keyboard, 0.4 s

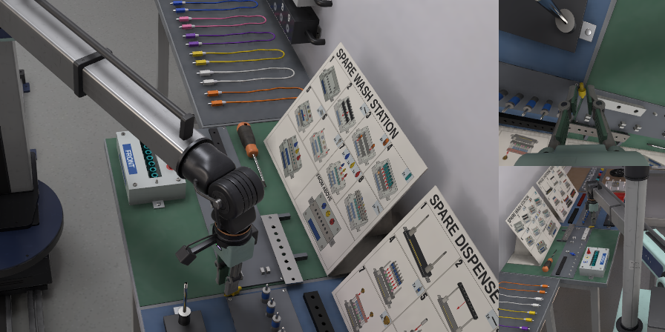R 55 1090 905, 0 100 0, -56 0 83, 16. Base. Camera 1137, 6 66 75, 100 -9 0

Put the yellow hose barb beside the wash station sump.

> f18 s1 q1
